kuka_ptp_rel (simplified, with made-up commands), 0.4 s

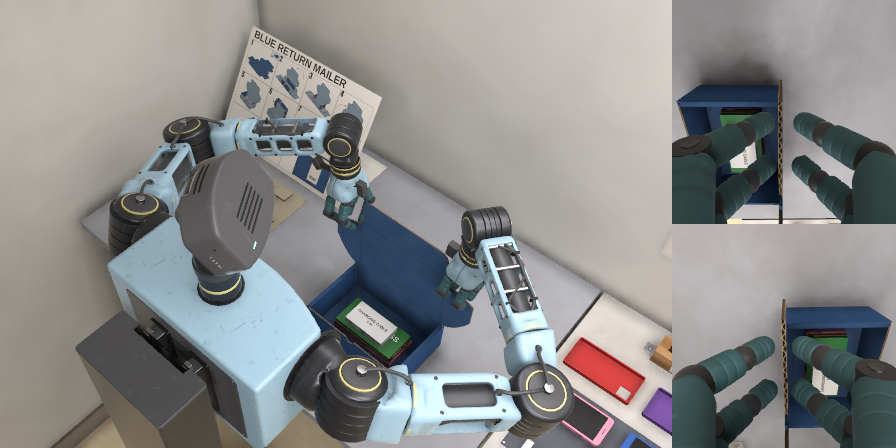R joints 72 49 -70 105 84 -94 -124, 468 -174 208, 0 10 -99, -100 3 0, 11, tips 19 -14 131, 19 14 130, -19 13 130, -19 -13 130. L joints 71 36 -69 100 80 -96 -121, 475 109 208, -1 -11 -99, 100 -3 0, 12, tips 19 14 130, 19 -14 130, -19 -13 130, -19 14 130. Torso joints 802. Base. Camera -309 -546 1410, 48 43 -77, 66 -75 0

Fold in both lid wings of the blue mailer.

R: PTP_REL {A1 -0.19, A2 -0.04, A3 -0.04, A4 -0.03, A5 -0.17, A6 0.14, A7 0.00}
R: GRIP(14.6)
L: PTP_REL {A1 -0.14, A2 -0.10, A3 -0.05, A4 -0.17, A5 -0.16, A6 0.12, A7 -0.09}
L: GRIP(13.5)
L: SET_thumb({thumb_x 0.0, thumb_y 1.1, thumb_z 0.8})
L: SET_index({index_x 0.0, index_y -0.3, index_z 0.8})
L: SET_middle({middle_x 0.0, middle_y -1.8, middle_z 1.2})
L: SET_ring({ring_x 0.0, ring_y 1.0, ring_z 0.8})
